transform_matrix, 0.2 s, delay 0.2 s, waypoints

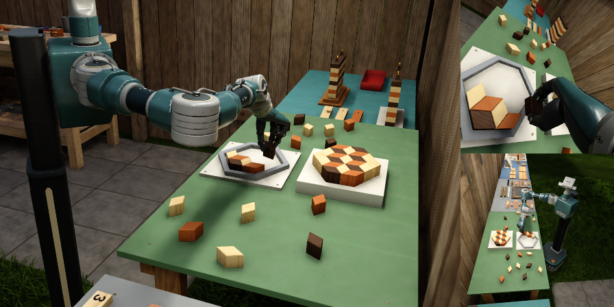R 531 -178 110, 0 0 -100, 89 46 0, 30, tips 15 23 124, 24 68 125, 6 68 125, -10 42 56, -22 41 51. Base. Camera -19 -1319 650, 32 85 -41, 94 -35 1
matrix: -0.457 0.889 0.003 0.531 0.889 0.457 -0.002 -0.178 -0.004 0.002 -1.000 0.110; gripper: 0.030; thumb: 0.015 0.023 0.124; index: 0.024 0.068 0.125; middle: 0.006 0.068 0.125; ring: -0.010 0.042 0.056; little: -0.022 0.041 0.051
base: 0.000 0.000 0.000

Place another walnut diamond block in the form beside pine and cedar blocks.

matrix: -0.719 0.695 0.005 0.502 0.695 0.719 0.005 -0.078 0.000 0.007 -1.000 0.095; gripper: 0.016; thumb: 0.016 0.034 0.122; index: 0.023 0.063 0.124; middle: 0.007 0.063 0.124; ring: -0.010 0.041 0.057; little: -0.021 0.040 0.052
